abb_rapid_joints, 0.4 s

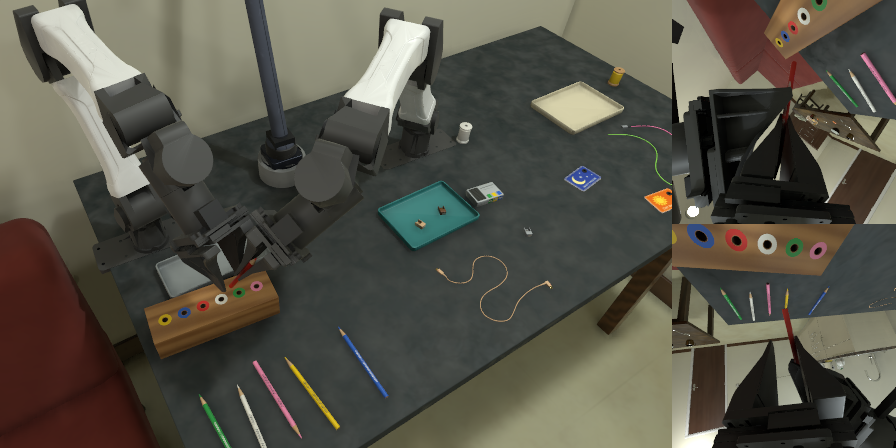R joints 13 -30 128 39 85 -4, 324 -226 910, 64 24 -73, -33 94 2, 29. L joints 51 37 62 28 57 12, 343 -208 935, 0 -86 -51, 82 29 -49, 6. Camera 771 -318 1507, -58 34 -74, 48 88 3
T_ROB_R: MoveAbsJ [13.3,-29.6,127.8,38.9,85.2,-3.6], vmax, fine, tool0;
T_ROB_R: g_MoveTo 28.6;
T_ROB_L: MoveAbsJ [51.1,36.9,62.0,28.4,57.5,12.1], vmax, fine, tool0;
T_ROB_L: g_MoveTo 5.7;

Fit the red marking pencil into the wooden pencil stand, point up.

T_ROB_R: MoveAbsJ [-21.0,-31.8,126.8,50.9,65.7,-23.9], vmax, fine, tool0;
T_ROB_R: g_MoveTo 27.6;
T_ROB_L: MoveAbsJ [60.8,36.9,61.5,29.9,73.5,7.1], vmax, fine, tool0;
T_ROB_L: g_MoveTo 0.0;
